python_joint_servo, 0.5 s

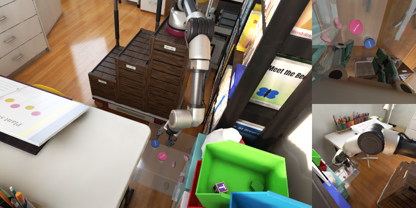R joints 69 81 61 -9 51 -141, 399 -716 571, -20 16 -97, -96 17 23, 64. Camera 473 -1341 1492, -16 67 -73, 94 33 9
arm.servo_j([1.203, 1.412, 1.072, -0.165, 0.887, -2.462])
arm.gripper.move(0.064)

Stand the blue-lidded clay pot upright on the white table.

arm.servo_j([1.223, 1.505, 1.012, -0.184, 0.887, -2.650])
